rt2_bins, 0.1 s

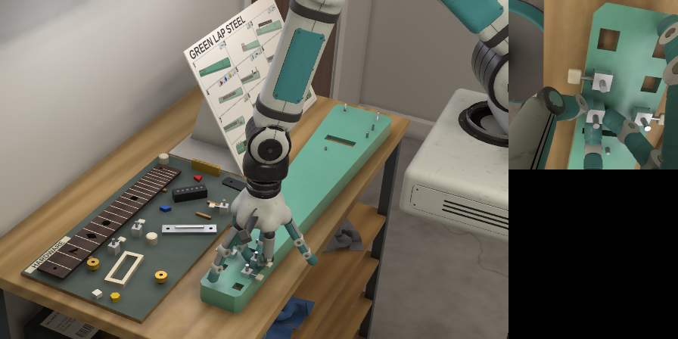R 405 199 56, 2 1 -100, 70 -71 1, 15, tips 0 -14 146, 90 -29 145, 10 13 146, -9 13 147, -95 -31 143. Base. Camera -56 1243 976, 35 -77 -54, -90 -44 4

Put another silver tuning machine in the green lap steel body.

0 128 128 128 128 128 128 255 128 126 129 128 128 128 129 129 129 127 129 128 129 128 129 128 128 128
